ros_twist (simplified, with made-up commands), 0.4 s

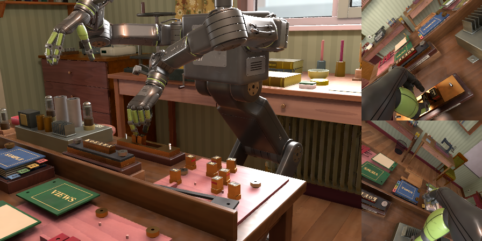R 562 -105 289, 0 0 -100, 100 0 0, 96, tips 15 -12 123, 21 106 124, 4 106 125, -13 107 122, -28 104 102. L 431 22 68, 1 0 -100, -98 -18 -1, 11, tips 15 -28 124, 15 -65 126, 7 -45 63, -10 -43 56, -22 -41 51. Base. Camera 1054 902 375, -65 -72 -25, -74 67 -3

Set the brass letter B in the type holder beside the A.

right_twist: {linear: {x: 0.000, y: 0.000, z: 0.000}, angular: {x: 0.00, y: 0.00, z: 0.00}}
right_gripper: {position: 0.096}
right_thumb: {thumb_x: 0.000, thumb_y: 0.000, thumb_z: 0.000}
right_index: {index_x: 0.000, index_y: 0.000, index_z: 0.000}
right_middle: {middle_x: 0.000, middle_y: 0.000, middle_z: 0.000}
right_ring: {ring_x: 0.000, ring_y: 0.000, ring_z: 0.000}
right_little: {little_x: 0.000, little_y: 0.000, little_z: 0.000}
left_twist: {linear: {x: -0.002, y: 0.143, z: 0.041}, angular: {x: 0.01, y: 0.01, z: -0.95}}
left_gripper: {position: 0.014}
left_thumb: {thumb_x: 0.000, thumb_y: 0.000, thumb_z: 0.000}
left_index: {index_x: 0.000, index_y: -0.003, index_z: 0.000}
left_middle: {middle_x: 0.000, middle_y: 0.004, middle_z: 0.015}
left_ring: {ring_x: 0.001, ring_y: 0.005, ring_z: 0.014}
left_little: {little_x: 0.000, little_y: 0.004, little_z: 0.012}
cmd_vel: {linear: {x: 0.000, y: 0.000}, angular: {z: 0.000}}
